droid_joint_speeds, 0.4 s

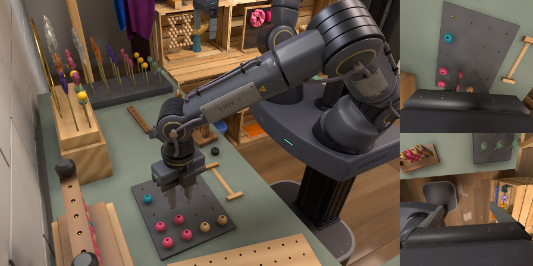R joints 15 -19 -13 116 -23 74 -23, 230 -402 252, 1 0 -100, 0 -100 0, 110. L joints -2 53 11 77 -33 59 -52, 563 132 63, 0 0 -100, -99 -17 1, 34. Torso joints 481. Base. Camera 737 580 612, -36 -72 -60, -90 44 1

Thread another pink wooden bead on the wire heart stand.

[0.00, 0.00, 0.00, 0.00, 0.00, 0.00, 0.00, 0.00, 0.09, 0.06, -0.01, -0.13, 0.00, 0.02, -0.13, 0.69, 0.000, 0.000, 0.000, 0.000]
